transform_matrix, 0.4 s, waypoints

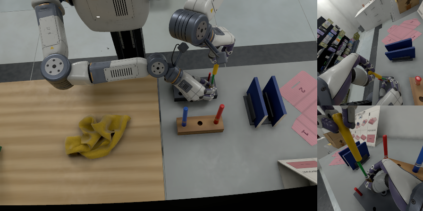R 426 345 57, -30 70 -64, 92 40 0, 9, tips 15 33 124, 24 56 126, 6 58 124, -10 40 60, -21 40 54. L 425 344 225, -2 4 -100, 50 -86 -4, 5, tips 14 -37 124, 24 -56 125, 5 -58 125, -11 -43 56, -22 -42 51. Base. Camera 901 167 868, -46 -1 -89, 5 100 -4
right matrix: -0.256 0.918 -0.302 0.426 0.592 0.396 0.702 0.345 0.764 0.001 -0.645 0.057; gripper: 0.009; thumb: 0.015 0.033 0.124; index: 0.024 0.056 0.126; middle: 0.006 0.058 0.124; ring: -0.010 0.040 0.060; little: -0.021 0.040 0.054
left matrix: 0.865 0.501 -0.021 0.425 0.502 -0.864 0.036 0.344 0.000 -0.041 -0.999 0.225; gripper: 0.005; thumb: 0.014 -0.037 0.124; index: 0.024 -0.056 0.125; middle: 0.005 -0.058 0.125; ring: -0.011 -0.043 0.056; little: -0.022 -0.042 0.051
base: 0.000 0.000 0.000

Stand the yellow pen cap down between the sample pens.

right matrix: -0.256 0.918 -0.302 0.425 0.591 0.396 0.703 0.345 0.765 0.001 -0.644 0.057; gripper: 0.000; thumb: 0.016 0.045 0.121; index: 0.022 0.047 0.123; middle: 0.006 0.053 0.122; ring: -0.011 0.042 0.056; little: -0.021 0.042 0.051
left matrix: 0.865 0.501 -0.021 0.422 0.502 -0.864 0.035 0.344 0.000 -0.041 -0.999 0.224; gripper: 0.000; thumb: 0.015 -0.052 0.119; index: 0.022 -0.049 0.123; middle: 0.006 -0.049 0.121; ring: -0.010 -0.043 0.056
